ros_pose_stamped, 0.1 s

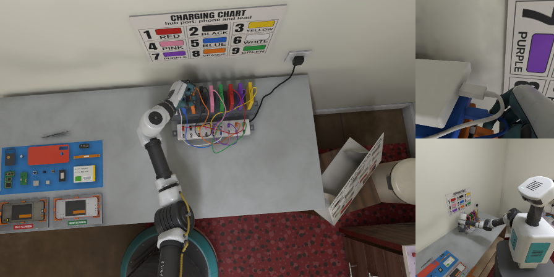R 492 -661 1000, -39 -68 -62, 82 -57 11, 0, tips 16 35 106, 19 57 107, 6 45 63, -10 43 56, -22 42 51. Base. Camera 193 -476 2091, 13 -10 -99, -65 -76 -1
pose: {position: {x: 0.4917, y: -0.6610, z: 1.0000}, orientation: {x: 0.809, y: 0.396, z: -0.361, w: 0.242}}
gripper: {position: 0.0004}
thumb: {thumb_x: 0.0163, thumb_y: 0.0353, thumb_z: 0.1056}
index: {index_x: 0.0187, index_y: 0.0567, index_z: 0.1070}
middle: {middle_x: 0.0065, middle_y: 0.0447, middle_z: 0.0625}
ring: {ring_x: -0.0103, ring_y: 0.0430, ring_z: 0.0556}
little: {little_x: -0.0220, little_y: 0.0417, little_z: 0.0509}
base: {forward: 0.0000, left: 0.0000, turn_left: 0.000}

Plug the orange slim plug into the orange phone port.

pose: {position: {x: 0.4911, y: -0.6607, z: 0.9984}, orientation: {x: 0.809, y: 0.396, z: -0.361, w: 0.242}}
gripper: {position: 0.0000}
thumb: {thumb_x: 0.0184, thumb_y: 0.0471, thumb_z: 0.0997}
index: {index_x: 0.0206, index_y: 0.0458, index_z: 0.1004}
middle: {middle_x: 0.0065, middle_y: 0.0445, middle_z: 0.0632}
ring: {ring_x: -0.0107, ring_y: 0.0425, ring_z: 0.0559}
little: {little_x: -0.0214, little_y: 0.0409, little_z: 0.0516}
base: {forward: -0.0001, left: -0.0001, turn_left: 0.000}
